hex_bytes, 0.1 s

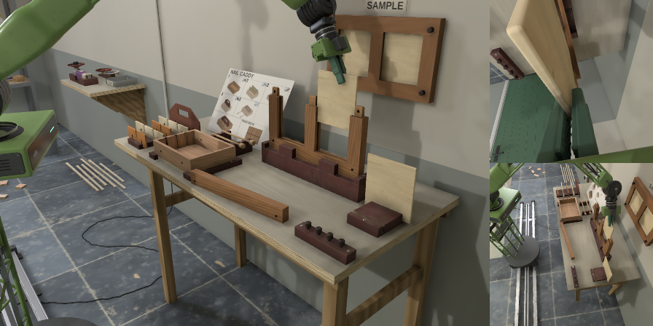R 281 272 1206, 31 87 -39, 79 0 62, 5. Base. Camera 609, -1 39 92, 100 3 0

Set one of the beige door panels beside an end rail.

87180C8CD800800800FED800800800
